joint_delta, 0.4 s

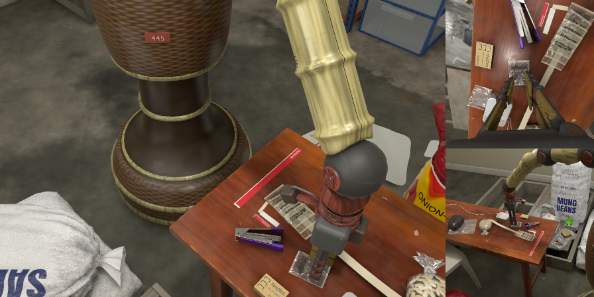R joints -25 73 20 45 0 42 -36, 711 325 33, 0 0 -100, -88 48 0, 26. Torso joints 194. Camera 1052 140 731, -67 1 -74, 3 100 -1

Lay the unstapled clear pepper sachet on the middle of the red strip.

R500525494482500497498500
